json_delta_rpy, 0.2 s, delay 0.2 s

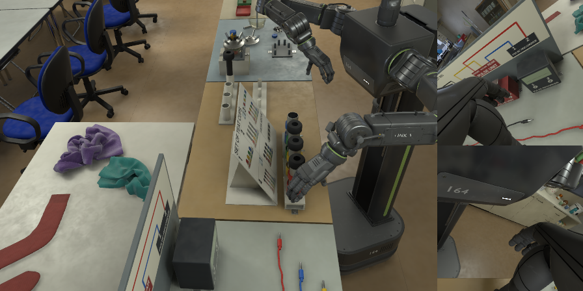R 261 -35 351, 1 0 -100, -57 82 0, 73, tips 13 -3 104, 17 82 105, 3 83 105, -11 83 102, -23 82 89. L 555 439 359, 0 0 -100, -100 0 0, 81, tips 13 10 103, 18 -89 104, 3 -90 105, -11 -90 102, -24 -88 86. Base. Camera 925 1024 1140, -18 -72 -67, -95 31 -8

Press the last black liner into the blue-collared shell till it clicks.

{"right": {"position": {"x": 1.9, "y": 1.0, "z": -0.4}, "rotation": {"roll": -0.1, "pitch": 0.1, "yaw": 0.0}, "grip": 0.92}, "left": {"position": {"x": 1.9, "y": 1.0, "z": -1.3}, "rotation": {"roll": -0.1, "pitch": 0.1, "yaw": 0.0}}, "base": {"forward": -1.8, "left": 0.4, "turn_left": -0.3}}
